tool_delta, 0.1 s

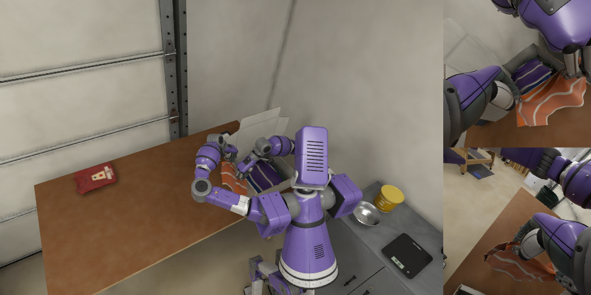R 208 1132 917, 0 100 0, -87 0 -50, 0, tips 16 43 122, 22 58 125, 4 57 124, -13 53 122. L 137 1133 1039, 0 100 0, -87 0 -49, 0, tips 16 -49 121, 19 -58 125, 4 -51 123, -13 -51 121. Base. Camera 1390, 5 70 71, 100 -8 0

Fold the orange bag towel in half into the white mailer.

Rt501514494i499487495m500495498r500500500 L500500500t504472483i501523490m501505497r500500500 B500500500
